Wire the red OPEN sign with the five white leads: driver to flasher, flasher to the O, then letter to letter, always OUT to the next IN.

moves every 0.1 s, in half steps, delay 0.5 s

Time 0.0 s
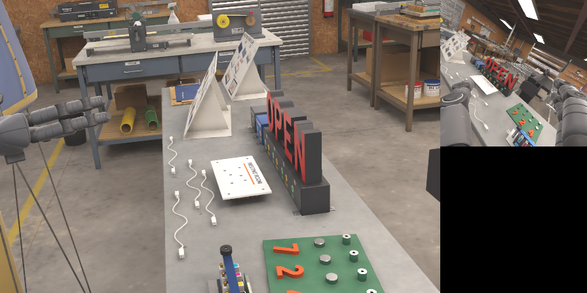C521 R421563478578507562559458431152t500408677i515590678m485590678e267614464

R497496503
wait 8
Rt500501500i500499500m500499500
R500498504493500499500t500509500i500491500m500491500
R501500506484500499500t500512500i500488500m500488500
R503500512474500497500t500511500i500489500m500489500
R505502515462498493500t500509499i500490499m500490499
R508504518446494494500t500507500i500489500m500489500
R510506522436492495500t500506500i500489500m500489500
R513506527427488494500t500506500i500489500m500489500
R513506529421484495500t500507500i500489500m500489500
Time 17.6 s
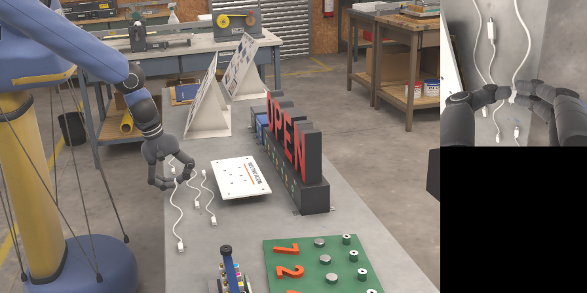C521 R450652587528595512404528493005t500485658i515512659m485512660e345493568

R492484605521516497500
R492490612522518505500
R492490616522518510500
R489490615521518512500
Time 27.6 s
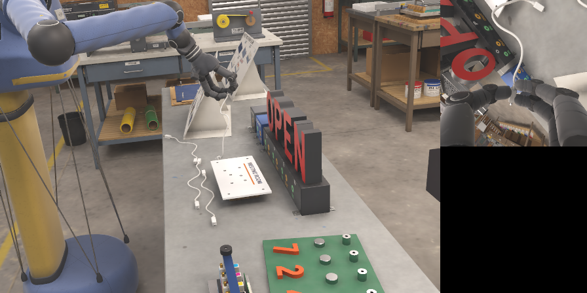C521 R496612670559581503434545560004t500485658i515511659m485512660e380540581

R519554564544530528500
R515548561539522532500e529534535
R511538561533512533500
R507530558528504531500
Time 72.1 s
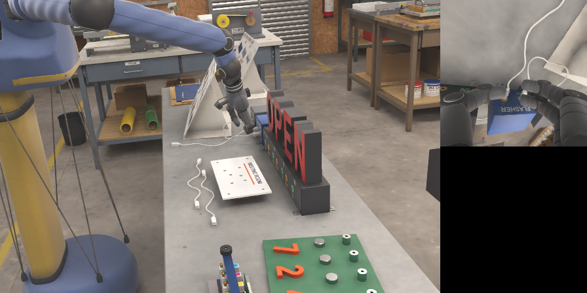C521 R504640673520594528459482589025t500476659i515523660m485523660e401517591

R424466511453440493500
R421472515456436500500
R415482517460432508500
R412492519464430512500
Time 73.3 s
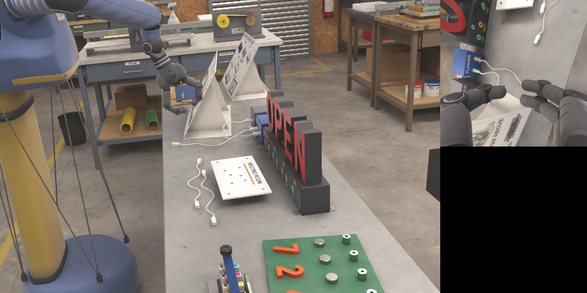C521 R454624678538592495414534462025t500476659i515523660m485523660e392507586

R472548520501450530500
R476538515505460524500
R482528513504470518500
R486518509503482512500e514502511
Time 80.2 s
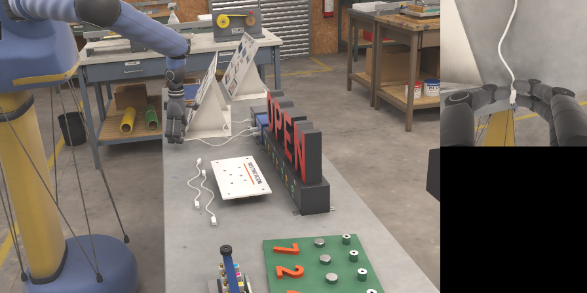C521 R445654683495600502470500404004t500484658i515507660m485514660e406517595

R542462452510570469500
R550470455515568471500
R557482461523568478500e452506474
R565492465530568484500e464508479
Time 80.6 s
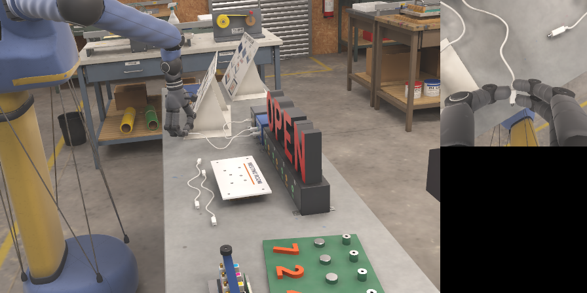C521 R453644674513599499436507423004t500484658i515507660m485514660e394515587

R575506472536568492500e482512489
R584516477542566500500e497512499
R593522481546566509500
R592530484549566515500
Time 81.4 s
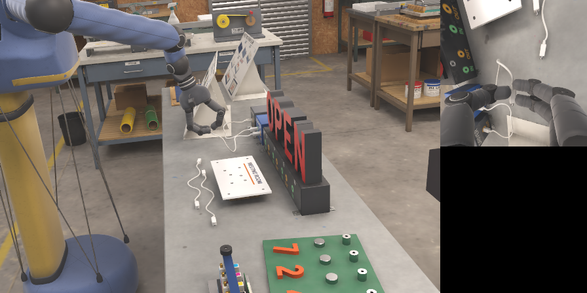C521 R479639657535594504408533519004t500484658i515507660m485514660e382517579

R539518493536552539500
R528514494531544539500
R516512497524534533500
R510508498517526527500
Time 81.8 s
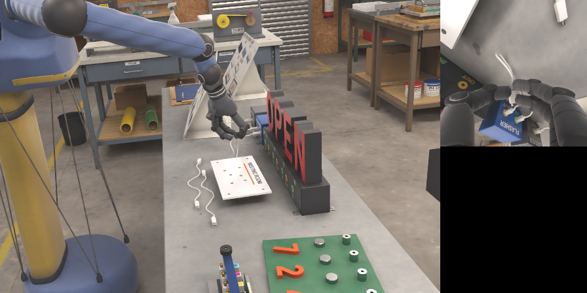C521 R501647653522594525432497573004t500484658i515508660m485514660e394523586

R506502499512518521500
R503500501506510513500
R500498500503506505500
hold
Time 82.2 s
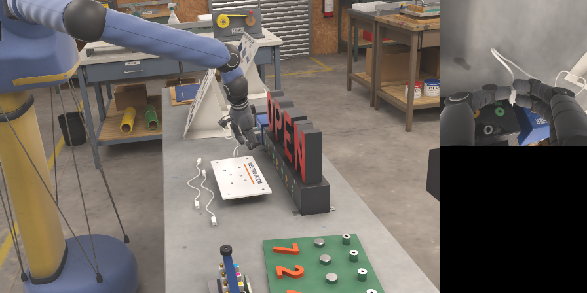C521 R509652652507589544470460586004t500484658i515507660m485514660e404529594

hold
hold
hold
hold
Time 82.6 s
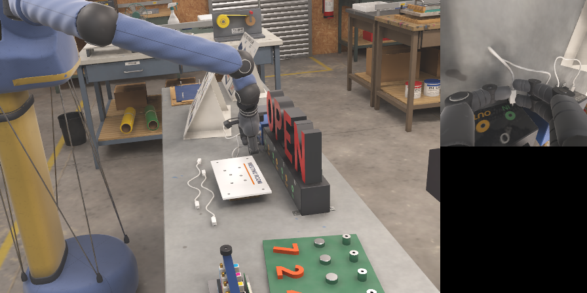C521 R510653651501586550486450586004t500484658i515507660m485514660e407531597

hold
R498498501
hold
hold
hold
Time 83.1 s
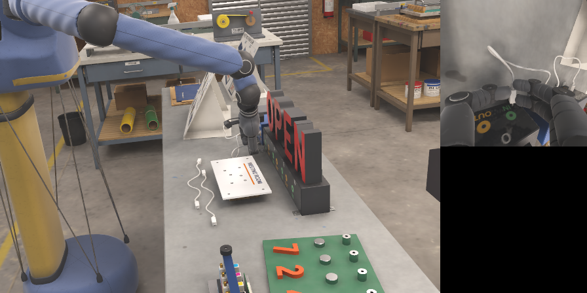C521 R510653651501586551487450585004t500484658i515507660m485514660e407531597

R501494502t500515491i500487492m500486493
R505494502t500516491
R508494503i500486492
R509494505498498501500
R508492503
R508492503
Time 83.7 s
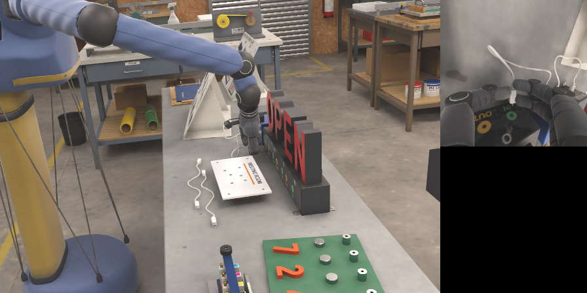C521 R511653651501586551487450585004t500484658i515507660m485514660e408531597

R507494501
R508496503
R507496506
R505496506
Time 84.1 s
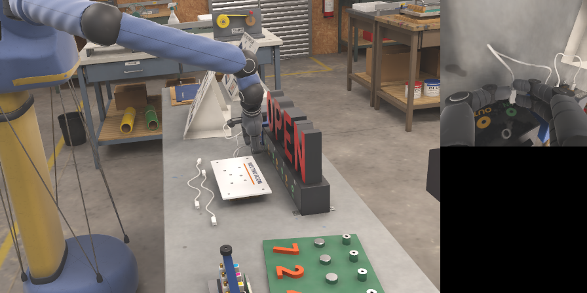C521 R513652652500586550486450586004t500485658i515507660m485514660e410531599

R504494505
R504494505
R507492506
R510492507
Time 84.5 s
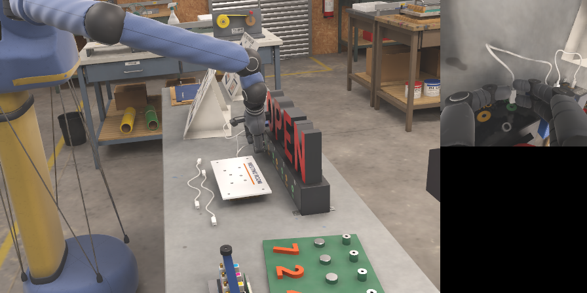C521 R516652652500586550486450586004t500485658i515507660m485514660e412531601

R510492507
R511492506
R511492506
R512492508
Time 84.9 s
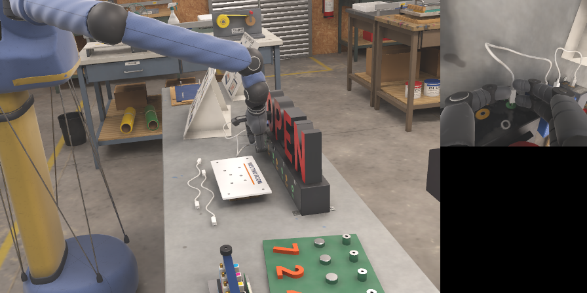C521 R516652652500587550487450586004t500484658i515507660m485513660e413531602

R514492507
hold
hold
R503492505t500517489i500485491m500486492
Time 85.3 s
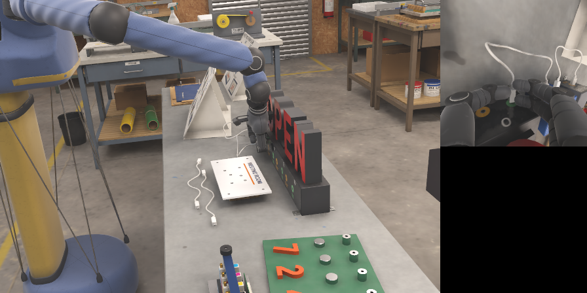C521 R518652652500587550487450586003t500484659i515507660m485512660e414531604

R498492505
R495492504
R495492504
hold
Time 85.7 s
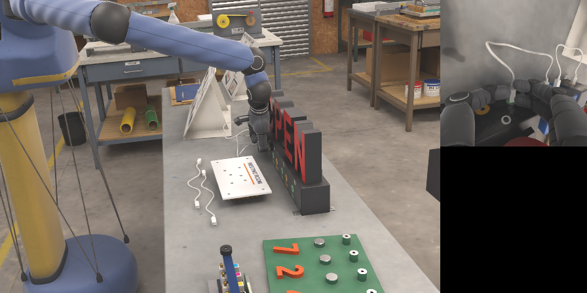C521 R518652652500587550487450586003t500484659i515507660m485512660e415531604

hold
R496494502
hold
hold
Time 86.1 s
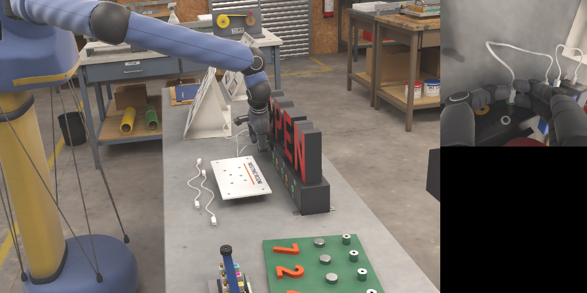C521 R518652652500586550486450586003t500484659i515507660m485512660e414531604

hold
Rt500515493i500488495m500489496
Rt500493511i500512512m500512512
Rt500455520i500543519m500550520
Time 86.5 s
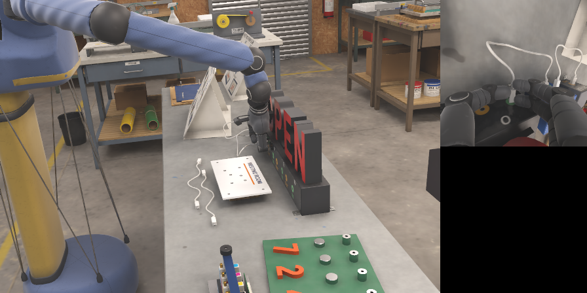C521 R518652652500586550486450586003t500484659i515507660m485512660e414531603

Rt500435516i500564516m500560518
Rt500445507i500557507m500557506
Rt500460499i500536499m500532498
Rt500457494i500520497m500515497
Rt500453490i500510498
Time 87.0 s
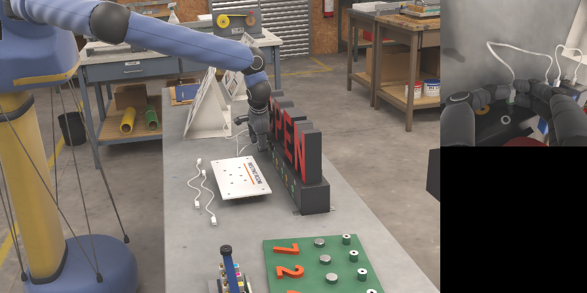C521 R518651652500586550486450586004t500484661i515508664m485513663e414531603

Rt500449488
Rt500443484
Rt500441482
Rt500440480
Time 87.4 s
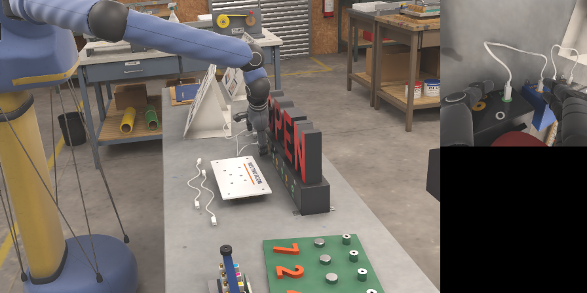C521 R518649654500587550486451586108t500447680i515575679m485579679e415530604

Rt500441478
Rt500441478
hold
Rt500441480
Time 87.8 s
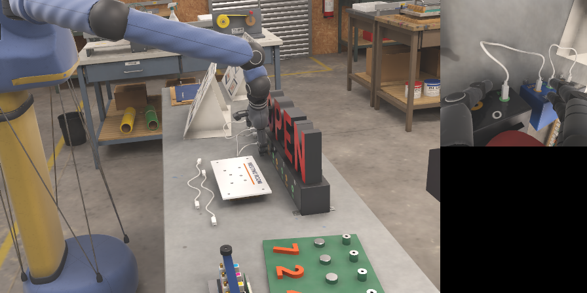C521 R518648655500587550487450586116t500444681i515582678m485582678e415530604

Rt500441479
R494520478t500440479
R491516476498498496500
R485508472495500494500t500440478
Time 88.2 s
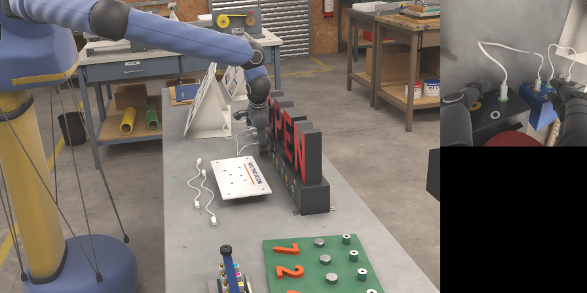C521 R518648655499586550488450586120t500440679i515582678m485582678e416531605

R470504474492500493500t500447478
R458498480490502489500
R452474487488502484500t500491494
R440448490478498477500t500522513
R431440494470494472500t500533518
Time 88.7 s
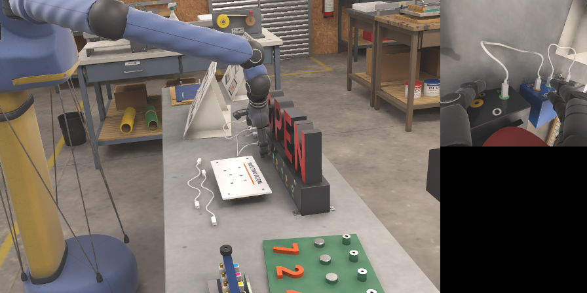C521 R518646652502588547487453587146t500413675i515582678m485582678e413529602

R430440497464488466500t500529515
R432444501460482466500t500518507
R436446505456474467500
R441448512453468469500
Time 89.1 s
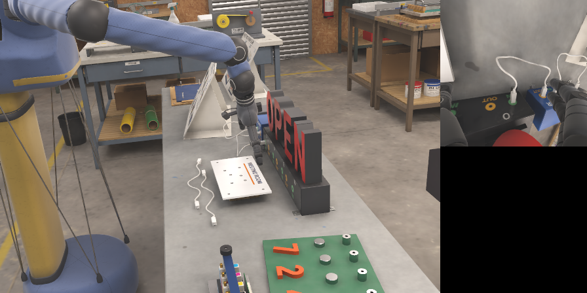C521 R508643647513593535482467593152t500385661i515582678m485582678e397525588

R445450514452468474500e468488484
R451456514457470478500e476490491
R462462513464476484500e489494494
R469472510471482489500
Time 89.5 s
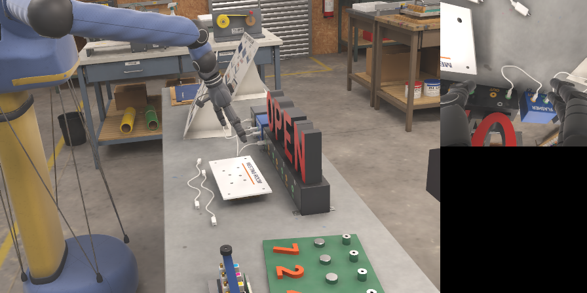C521 R494630647535593510465503594145t500415676i515582678m485582678e379520578

R480482509480488494500
R487490506488494497500
hold
R496496502
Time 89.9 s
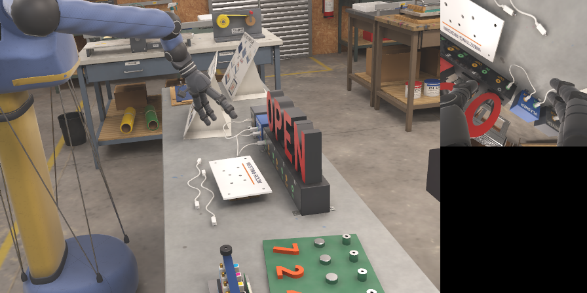C521 R484620648552585490450539577144t500416676i515582678m485582678e373518575

hold
hold
hold
hold
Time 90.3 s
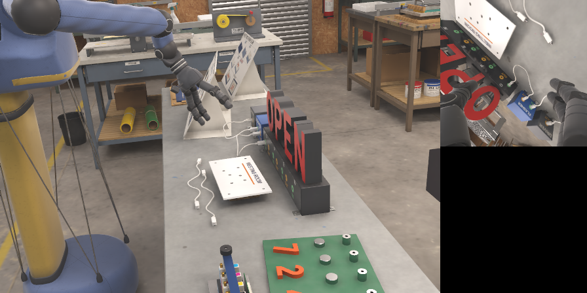C521 R481618649556582485447549569144t500416676i515582678m485582678e374517575

R500498504
hold
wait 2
B500499500
B502496500
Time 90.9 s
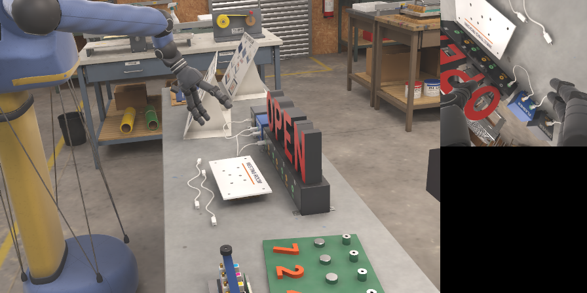C521 R481618649555582485447549569144t500416676i515582678m485582678e374517576

B503490500
B504484500
B506478501
B508473500
B509469500
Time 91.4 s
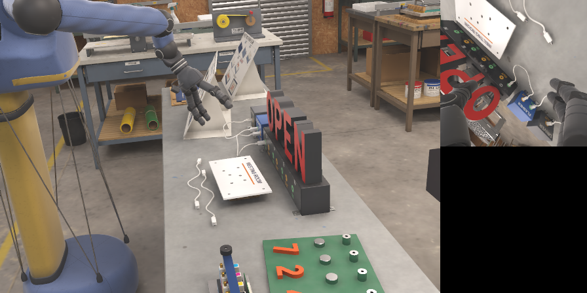C521 R481618649555582485447549569144t500416676i515582678m485582678e375517576

B510465500
B511462500
B512460500
B512459500
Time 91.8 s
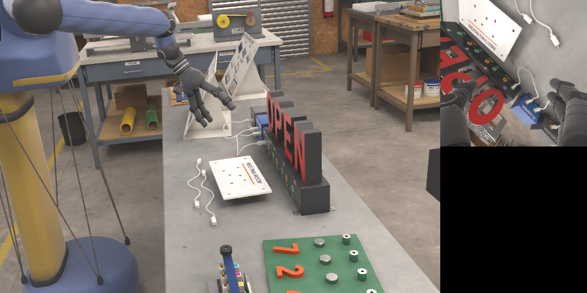C521 R484618643555582485447549569144t500416676i515582678m485582678e377517569

B512459500
B512459500
B511461500
B511464500
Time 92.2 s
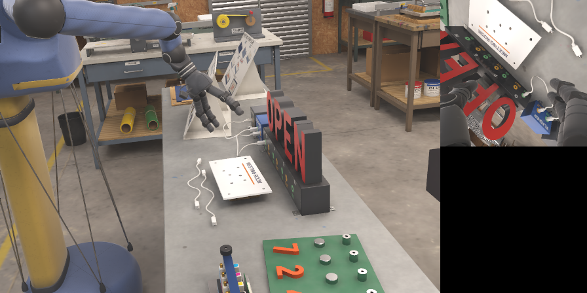C521 R490618628555582485447549569144t500416676i515582678m485582678e383517555

B510467500
B508470500
B507475500
B506481500
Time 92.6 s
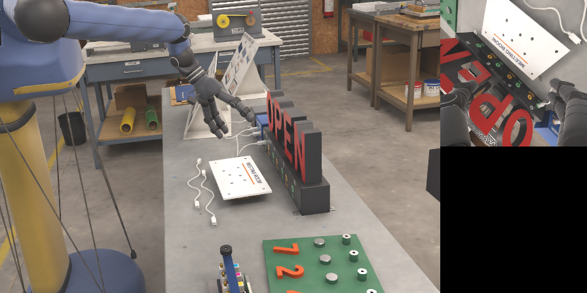C521 R499618609555582485447549569144t500416676i515582678m485582678e393517533

B504487500
B502493500
hold
hold
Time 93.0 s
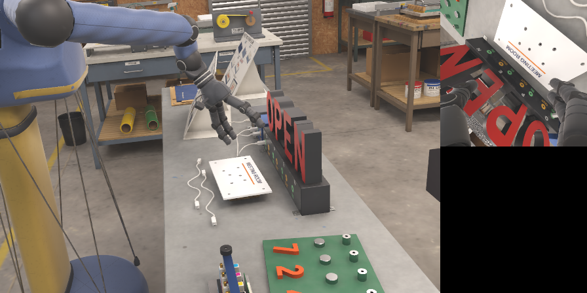C521 R504618595555582485447549569144t500416676i515582678m485582678e398517521

hold
hold
hold
R496498500497496503500
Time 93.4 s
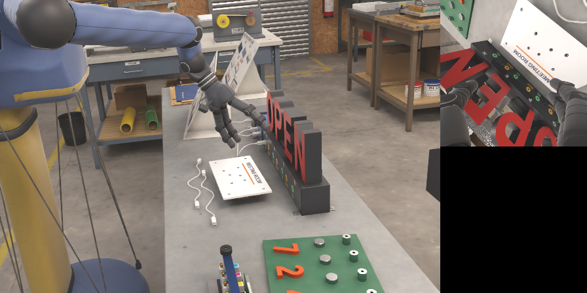C521 R506618591555582485447549569144t500416676i515582678m485582678e400517517

R492498502495490509500
R490500502494484516500
R487502500491476524500
R483506497488466532500
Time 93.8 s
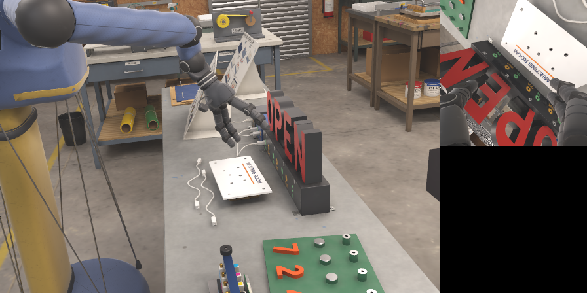C521 R506618591555582485447549569144t500416676i515582678m485582678e399517517

R480510494489458538500
R476512491492450544500
R473512490492444545500
R475512494496444544500
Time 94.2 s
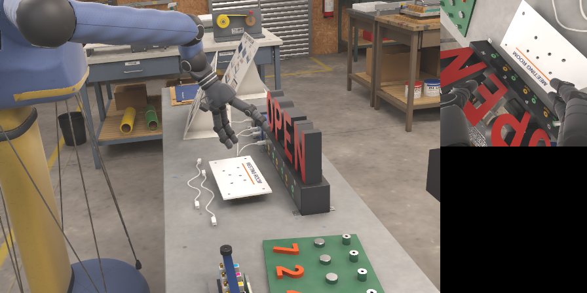C521 R505619590549586487436546562144t500416676i515582678m485582678e401516518

R478512495501450539500e541482523
R482510495504458531500e540474525
R485504496503468525500e533468520
R488502499503478516500e525474517
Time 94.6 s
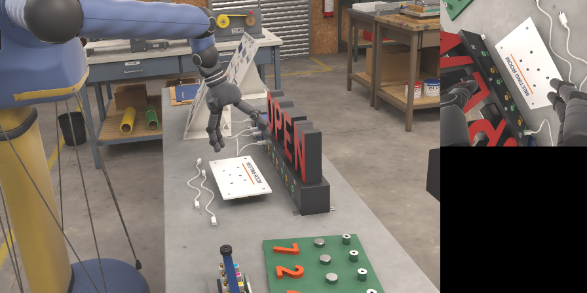C521 R501622589529595492412530536144t500416676i515582678m485582678e404515519

R493498499502486510500e520480515
hold
hold
R496498502500500500500
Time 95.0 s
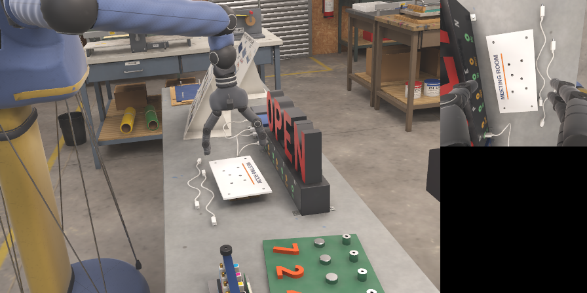C521 R496625587503600498400503498144t500416676i515582678m485582678e412511524

hold
R499500503
R506510504498500505500
R514526507498500510500
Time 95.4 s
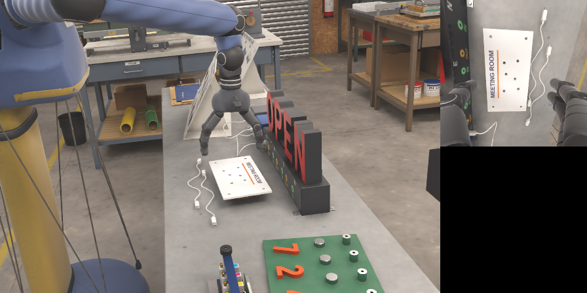C521 R494626587495600499401495486144t500416676i515582678m485582678e416507527

R525548511498498514500
R531564510497498517500
R524564509497498512500
R509554505498498505500
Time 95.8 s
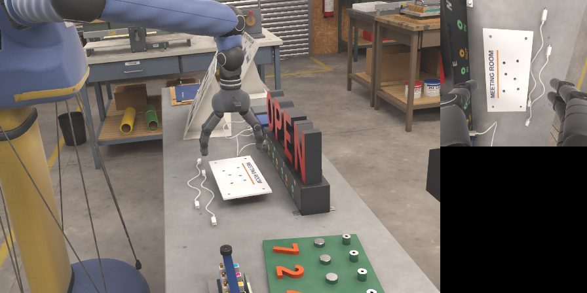C521 R494626587495600500401495486144t500416676i515582678m485582678e416507527

R498540501e517516512
R493528499
R489516501
R485508500
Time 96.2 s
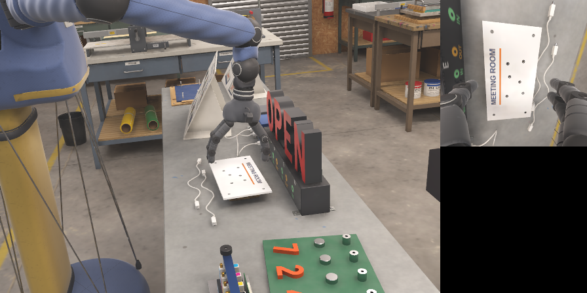C521 R499637588484599498403483485144t500416676i515582678m485582678e430510536

R482500499
R478498499
R478496499
R478496499
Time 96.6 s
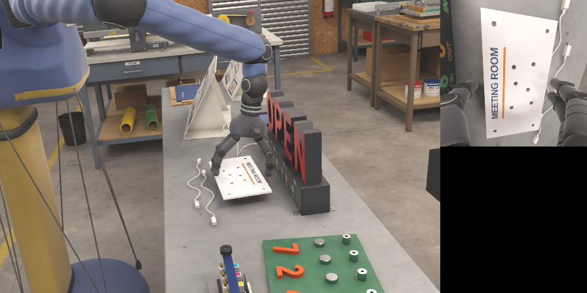C521 R500647588481598497403481484144t500416676i515582678m485582678e435513540

R478494499
R480492500
R487482501
R494472501t500500501
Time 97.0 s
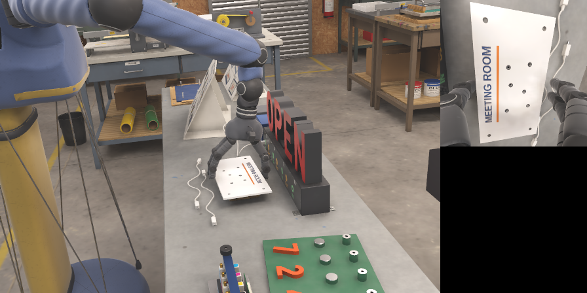C521 R497649588481598497403481484144t500416676i515582678m485582678e432514538

R496458500
R492446502t500501501
R483436501t500501500e485466492
R479434498e486454493
